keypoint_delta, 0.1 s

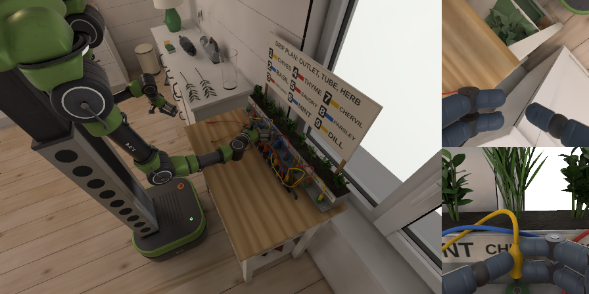R 181 769 743, 92 11 38, 39 -7 -92, 4, tips 0 -10 126, 12 11 130, -12 11 130. L -334 768 889, 49 87 -3, -76 44 48, 17, tips 0 18 130, 12 -17 130, -12 -17 130. Base. Camera 1608, -7 77 64, 100 9 0

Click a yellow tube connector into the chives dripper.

R496509499503490496500491505t500513491i500488494m500488493 L500500500497502502503498498t500500499i500500500m500500500 B500500500
